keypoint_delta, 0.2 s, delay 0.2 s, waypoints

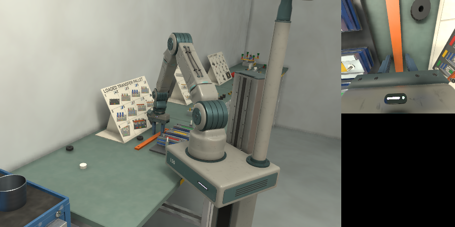R -25 675 1585, 0 100 -1, -88 0 47, 40. Base. Camera 691, 2 33 94, 100 -7 0

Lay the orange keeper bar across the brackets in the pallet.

R499501500466500518536500480 B501500500
